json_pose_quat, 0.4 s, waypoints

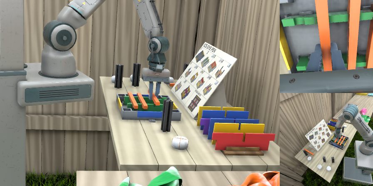R 415 -198 63, 0 0 -100, -93 36 0, 15. Base. Camera -481 -1554 544, 50 82 -28, 86 -50 8
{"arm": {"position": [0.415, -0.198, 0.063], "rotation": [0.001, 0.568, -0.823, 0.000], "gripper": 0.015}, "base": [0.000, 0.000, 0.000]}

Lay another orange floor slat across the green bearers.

{"arm": {"position": [0.415, -0.198, 0.059], "rotation": [-0.001, 0.568, -0.823, -0.001], "gripper": 0.000}, "base": [0.000, 0.000, 0.001]}
